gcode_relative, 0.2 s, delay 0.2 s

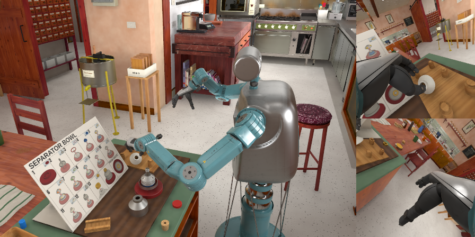R 486 -219 1011, 0 0 -100, 100 0 0, 96, tips 15 -12 123, 21 106 124, 4 106 125. L 629 167 906, 14 -42 -90, -92 27 -27, 40, tips 16 -19 124, 21 -74 125, 4 -75 125. Base. Camera 54 1303 1697, 26 -86 -44, -96 -29 -1

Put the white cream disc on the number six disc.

T2 G91 G1 X-2.3 Y2.9 Z-2.9 A-4.2 B0.3 C6.5 S40.6
